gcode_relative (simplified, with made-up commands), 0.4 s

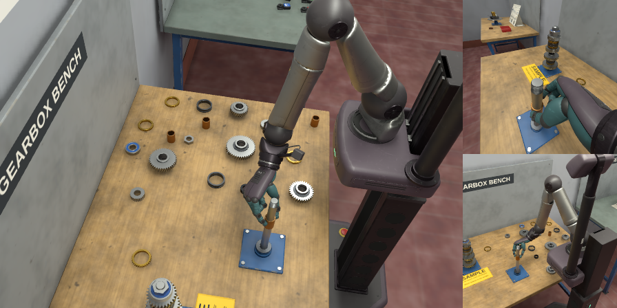R 316 275 182, -40 39 -83, 71 71 0, 14, tips 17 25 125, 16 63 126, 7 45 63, -10 43 56, -22 41 51. Base. Camera 389 967 1236, 4 -65 -76, -99 -14 6

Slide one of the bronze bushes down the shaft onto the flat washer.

G91 G1 X-0.5 Y0.3 Z-75.4 A0.0 B0.0 C0.0 S0.6
